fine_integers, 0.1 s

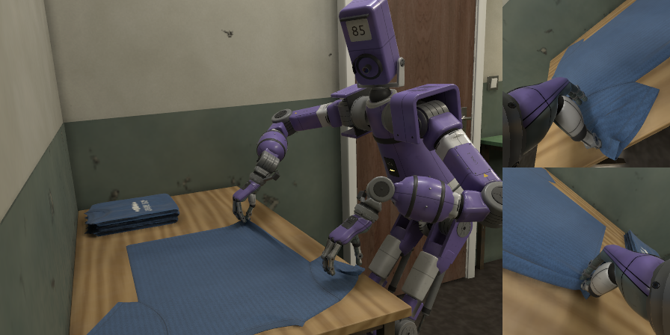R 500 -248 835, 0 0 -100, 100 -3 0, 0, tips 14 44 122, 22 55 126, 3 54 125, -13 48 121. L 415 268 841, 1 -1 -100, -100 3 -1, 80, tips 15 1 125, 21 -94 126, 4 -95 125, -12 -95 121. Base. Camera 1013 1213 1361, -34 -91 -21, -93 36 -7
49974,-24751,83459,22493,21928,-10,0,1441,4388,12249,2189,5539,12584,257,5438,12532,-1259,4843,12139,41480,26795,84110,-21924,22490,-171,8036,1522,103,12492,2137,-9408,12558,420,-9458,12518,-1243,-9490,12138,0,0,0

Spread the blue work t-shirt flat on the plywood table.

49973,-24761,83456,22492,21926,-15,0,2044,7578,10433,1908,3129,11382,444,4287,11969,-1250,4888,12112,41316,26910,83910,-21928,22483,-164,8078,1547,111,12489,2164,-9416,12531,430,-9435,12517,-1233,-9453,12121,19,11,-2
